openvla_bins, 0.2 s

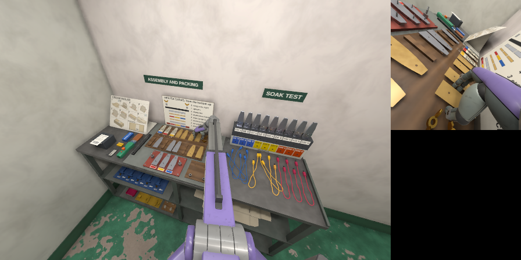R 25 67 1172, -2 77 64, -95 -21 23, 45, tips 14 18 122, 23 77 123, 6 77 123, -9 31 78, -18 32 70. Base. Camera 1616, 0 -78 -62

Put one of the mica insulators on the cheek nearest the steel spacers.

128 130 127 126 128 128 123 128 128 128 128 128 128 128 128 128 128 128 128 128 128 128 128 128 128
